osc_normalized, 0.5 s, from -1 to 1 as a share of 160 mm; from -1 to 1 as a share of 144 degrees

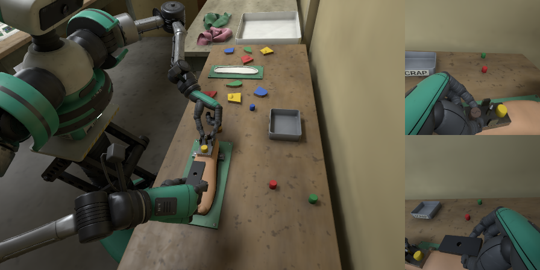R 488 -230 145, 2 77 -64, 100 -2 0, 14, tips 14 27 124, 15 67 125, 6 45 62, -10 43 56, -22 42 51. L 474 -14 89, 6 -72 -70, -100 -7 -1, 8, tips 15 -29 124, 16 -59 125, 6 -44 71, -10 -40 62, -21 -40 56. Base. Camera 626 -513 595, -23 68 -70, 97 22 -11

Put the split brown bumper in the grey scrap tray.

[0.000, 0.000, 0.000, 0.000, 0.000, 0.000, 0.99, 0.000, 0.000, 0.000, 0.000, 0.000, 0.000, 0.000, 0.000, 0.000, 0.000, 0.000, 0.000, 0.000, 0.000, 0.000, 0.183, 0.117, 0.322, 0.018, 0.010, 0.030, 1.00, 0.000, 0.000, 0.000, 0.000, 0.000, 0.000, 0.000, -0.001, -0.017, 0.001, -0.006, -0.010, -0.004, -0.006, -0.015, 0.000, 0.000, 0.000]
